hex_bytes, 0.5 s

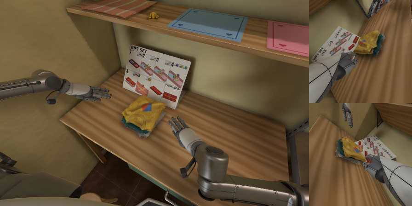R 125 594 281, 6 97 25, -39 -21 90, 40, tips 30 104 101, 29 154 105, 5 166 110, -19 156 106. L -347 567 494, -5 99 14, -94 0 -34, 38, tips 30 -104 101, 29 -155 105, 5 -162 115, -19 -156 105. Base. Head 16 49. Camera 697, 0 75 66, 100 0 0

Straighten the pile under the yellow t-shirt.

7EF7EF7157828128979DE8008008008008008008008008008008008009058B17537DD89A6FEA33800800800800800800800800800800800800800800800800800
